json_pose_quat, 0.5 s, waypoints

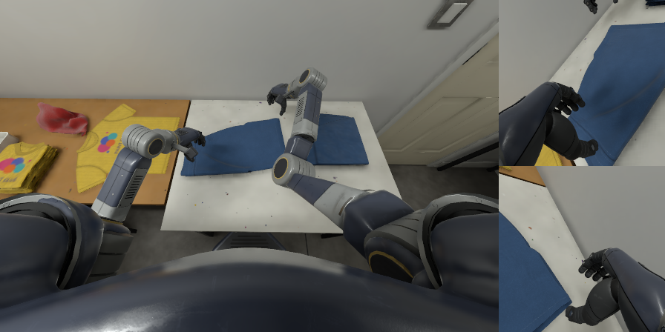R 669 -120 928, 7 0 -100, 82 57 6, 60, tips 15 9 124, 21 84 125, 4 84 126, -13 84 122, -28 87 109. L 433 199 938, 0 0 -100, -94 35 0, 60, tips 15 -9 124, 21 -84 126, 4 -85 125, -13 -85 122, -28 -87 109. Base. Head 0 63. Camera 97 1 1475, 45 0 -89, 0 -100 0
{"right": {"position": [0.669, -0.120, 0.928], "rotation": [0.031, 0.464, 0.885, 0.018], "gripper": 0.060, "thumb": [0.015, 0.009, 0.124], "index": [0.021, 0.084, 0.125], "middle": [0.004, 0.084, 0.126], "ring": [-0.013, 0.084, 0.122], "little": [-0.028, 0.087, 0.109]}, "left": {"position": [0.433, 0.199, 0.938], "rotation": [0.001, -0.570, 0.822, -0.002], "gripper": 0.060, "thumb": [0.015, -0.009, 0.124], "index": [0.021, -0.084, 0.126], "middle": [0.004, -0.085, 0.125], "ring": [-0.013, -0.085, 0.122], "little": [-0.028, -0.087, 0.109]}, "base": [0.000, 0.000, 0.000], "head": [-0.001, 1.099]}

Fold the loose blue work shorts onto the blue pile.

{"right": {"rotation": [0.030, 0.465, 0.885, 0.019], "index": [0.021, 0.084, 0.126], "middle": [0.004, 0.083, 0.126], "ring": [-0.013, 0.085, 0.122], "little": [-0.028, 0.088, 0.109]}, "left": {"position": [0.443, 0.175, 0.938], "rotation": [0.003, -0.548, 0.836, -0.003], "index": [0.021, -0.084, 0.125], "little": [-0.027, -0.087, 0.109]}, "base": [0.000, 0.000, 0.051]}
